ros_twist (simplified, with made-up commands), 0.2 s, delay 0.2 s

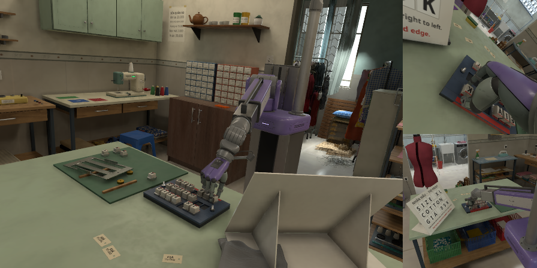R 679 275 42, 0 0 -100, 99 10 0, 12, tips 15 25 122, 15 69 123, 7 35 80, -8 29 74, -17 31 65. Base. Camera 1357 857 518, -68 -68 -27, -72 69 8

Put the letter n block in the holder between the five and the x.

twist: {linear: {x: 0.003, y: -0.001, z: 0.010}, angular: {x: 0.00, y: 0.00, z: 0.00}}
gripper: {position: 0.013}
thumb: {thumb_x: 0.000, thumb_y: 0.000, thumb_z: 0.000}
index: {index_x: 0.000, index_y: 0.000, index_z: 0.000}
middle: {middle_x: 0.001, middle_y: 0.004, middle_z: 0.006}
ring: {ring_x: 0.000, ring_y: 0.000, ring_z: 0.000}
little: {little_x: -0.001, little_y: 0.004, little_z: 0.006}
cmd_vel: {linear: {x: 0.000, y: 0.000}, angular: {z: 0.00}}
